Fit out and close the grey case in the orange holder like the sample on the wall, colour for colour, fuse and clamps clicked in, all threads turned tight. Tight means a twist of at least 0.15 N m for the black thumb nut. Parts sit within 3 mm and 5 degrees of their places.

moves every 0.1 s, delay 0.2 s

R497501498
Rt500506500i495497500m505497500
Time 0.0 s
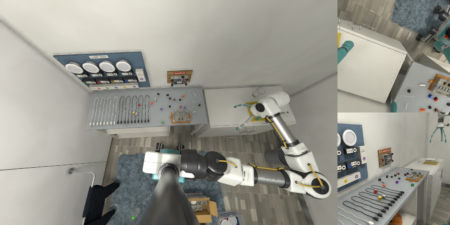C570 R633710316500600499400500510175t500404700i583548700m417548700e645647218

R499500499t500512500i490494500m510494500
R495501499501501500500t500512500i490494500m510494500
R490502500t500511500i491495500m509495500
R482504502502503500500t500511500i490495500m510495500
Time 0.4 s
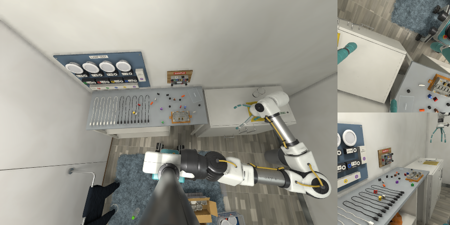C570 R632710316500600499400500510161t500413700i575543700m425543700e645647219

R473506505502504500500t500511500i490495500m510495500
R460510509503506500500t500511500i491495500m509495500
R447513512504508500500t500511500i491494500m509494500
R432516516506511501500t500511500i491494500m509494500
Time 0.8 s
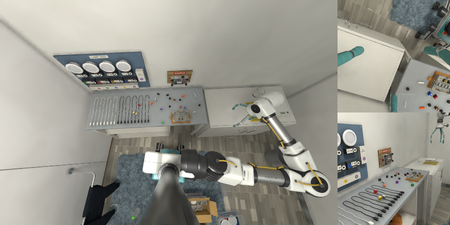C570 R626712318500600501401499513133t500427700i563537700m437537700e645647220

R420519519507513501500t500500499i500499500m500499500
R407522522508514502500t500514500i483490500m517490500
R396525524508516502500t500503500i498499500m502499500e492548594
R388527526509517503500t500503500i497499499m503499499
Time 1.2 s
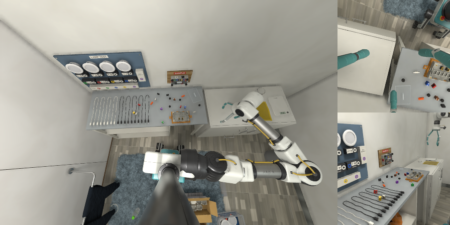C570 R604717324500600507403498525116t500436699i556532700m444532700e646651229

R382528527510518504500
R380529527510518505500
R377529524510517505500
R378526519510515505500e424559603
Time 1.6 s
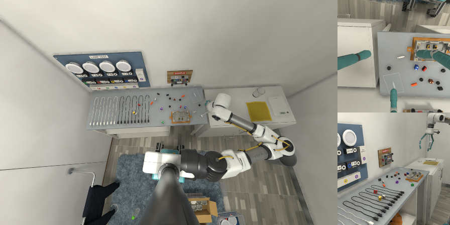C570 R570726335500599516411493544105t500441699i551529699m449529699e642666256

R385523517509514505500
R400521518508513505500
R415521519506513505500
R430518516506510504500
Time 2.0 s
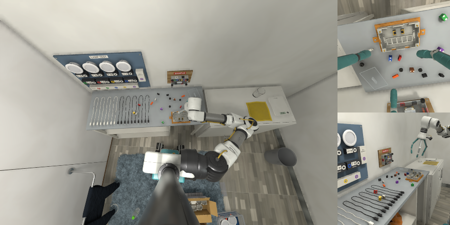C570 R532735342499596526420483558105t500441699i551530699m449530699e621686289

R444514512505508504500
R458511508504506503500
R471508505
R482506502502502501500
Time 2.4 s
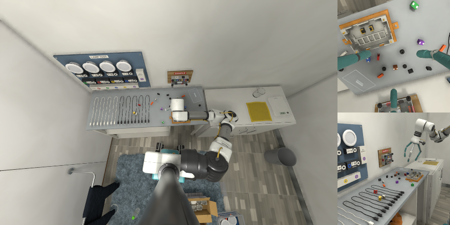C570 R510740348498595532428476566105t500441699i551530699m449530699e600696303

R490503500501501501500
R496502499
hold
hold
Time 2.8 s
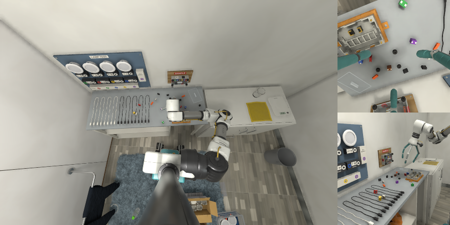C570 R504741350498594534431474567105t500441699i551530699m449530699e592699306

hold
hold
hold
R500502497
R501502496
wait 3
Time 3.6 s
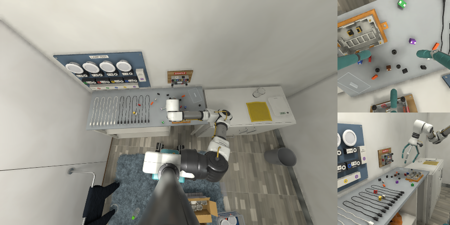C570 R504742350497594534431474567105t500441699i551530699m449530699e592699306

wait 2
R500500498
Re499499505
Re499501507
Re498505508
Re498507509
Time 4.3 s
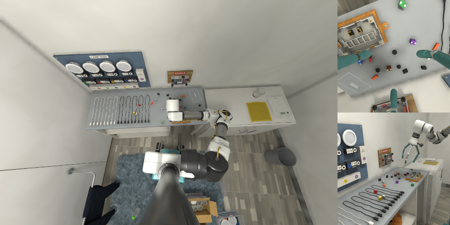C570 R504741349497594534431474567105t500441699i551530699m449530699e592699306

Re497509510
Re497511511
Re496512511
R500500498e496513511
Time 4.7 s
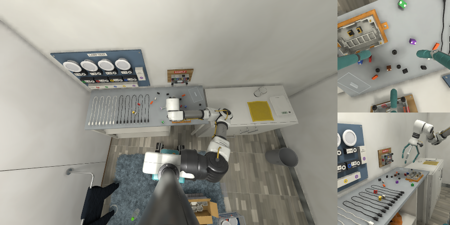C570 R504735349497594534431474567105t500441699i551530699m449530699e592696308

Re496513511
Re496514511
Re496514512
Re496514511
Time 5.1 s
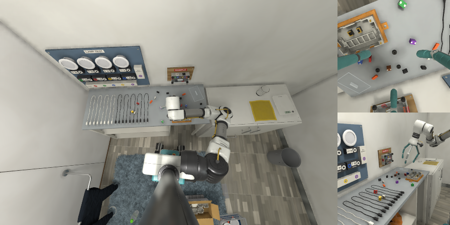C570 R504727347497594534431474567105t500441699i551530699m449530699e590692310

Re497512511
Re497511509
R500501497e498510508
Re500507506
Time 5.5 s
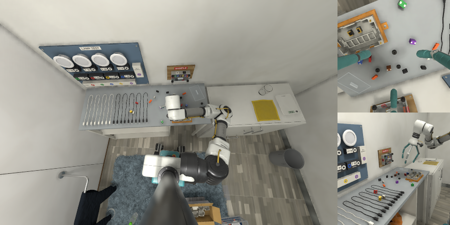C570 R503718344497594534431474567105t500441699i551530699m449530699e588688310

R500502497
Re503501502
hold
hold
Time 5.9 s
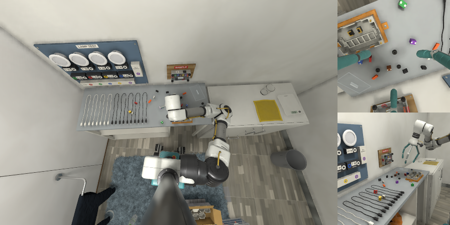C571 R503712341497594534431474567105t500441699i551530699m449530699e586685310

hold
hold
hold
B499508500
B496522500
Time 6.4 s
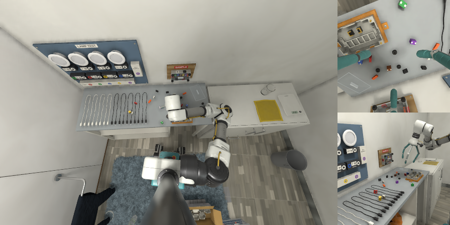C570 R503712341497594534431474567105t500441699i551530699m449530699e586684310

B494538500
B492549500
B492553499
B492549499
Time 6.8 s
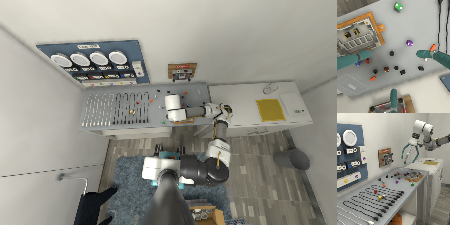C570 R500712341496594534431473567105t500441699i551530699m449530699e580684311

B494537500
B496520500
hold
hold
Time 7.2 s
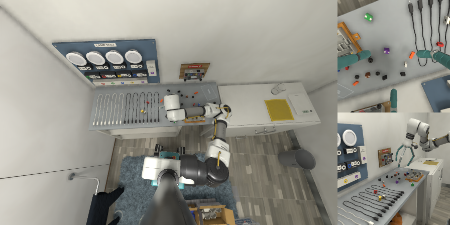C570 R504712341498594534430475567105t500441699i551530699m449530699e589684311

hold
hold
hold
hold
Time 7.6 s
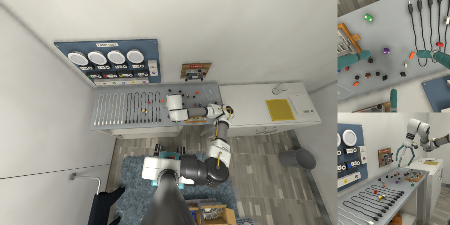C570 R506712341497594534431474567105t500441699i551530699m449530699e590685310

hold
R498500498
hold
hold
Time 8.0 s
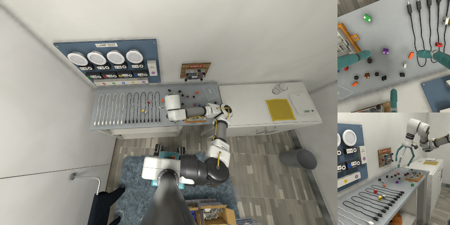C570 R503712341498594534431474567105t500441699i551530699m449530699e586684311

R502498498e507495499 B500500500
R502495498t500503500i497498500m503498500e508489500
R502492499500499500500t500509500i492495500m508495500e509484501
R501491499499497499500t500512500i489494500m511494500e510480502
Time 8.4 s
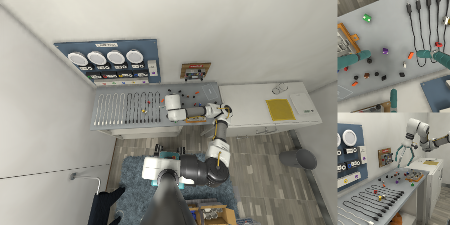C570 R503712341497594534431474567105t500441699i551530699m449530699e587684311

R502494501498494498500t500512500i489494500m511494500e513476501
R503497502497491497500t500512500i489494500m511494500e515472500
R505499504497488496500t500512500i490494500m510494500e517469499
R506499505496486496500t500512500i490494500m510494500e517469498
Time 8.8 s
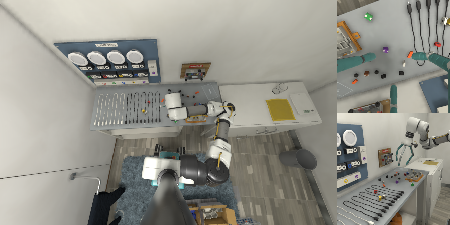C570 R504709342497594533429475565081t500453699i541524699m459524699e589677312

R506500506495485496500t500512500i490494500m510494500e516469497
R506500506495485496500t500512500i490494500m510494500e514470497
R506502506495484496500t500501500i499499500m501499500e513473496
R506505506495484496500t500512497i485491496m515491496e509484497
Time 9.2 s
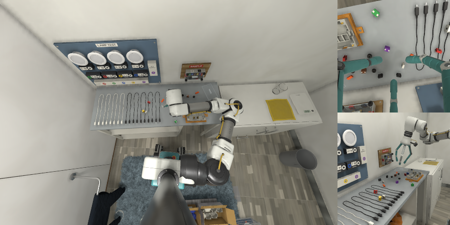C570 R505709344498596529419481555052t500469699i528516699m472516699e594666312

R506510507495484497500t500502500i499499500m501499500e506496497
R506517508495484497500t500503501i497499501m503499501
R506524508495484497500t500509498i488493497m512493497
R505529509496484497500t500526491i468482487m532482487
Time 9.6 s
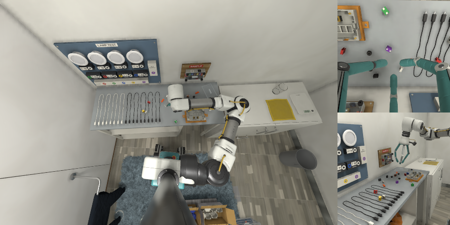C570 R507710346497597523409488540026t500480698i516509697m484509697e598658311

R505532509496484497500t500498501i503501501m497501501
R505533509496484497500t500487504
R505534509496484498500
R505534509496485498500
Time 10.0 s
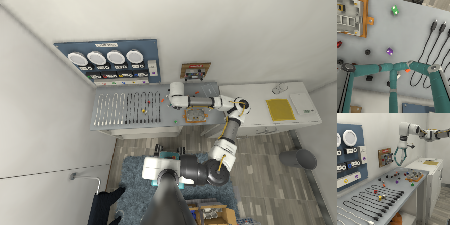C570 R509719349497598517403493523000t500492695i505502694m495502694e599662310

R505534508496486499500
R504533507497489499500i500501500m500501500
R502533505498492499500
R501532503
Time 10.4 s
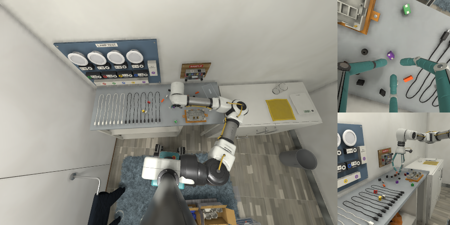C570 R510730352497599511400496506032t500478699i520511699m480511699e599667309

R500527502
R500522500
R500514500
R500509499
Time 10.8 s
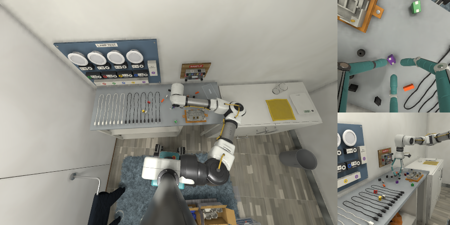C570 R511740354497600509400497499032t500478699i519511699m481511699e599672308

hold
hold
hold
R500505499
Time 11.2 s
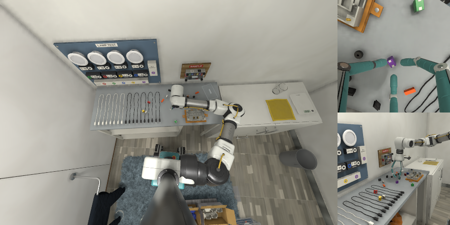C570 R511744354497600509400497499032t500478699i519511699m481511699e598674308

R501510499
R500518500
R499522501
R499524500
R499522500t500503500i498499500m502499500e491509503
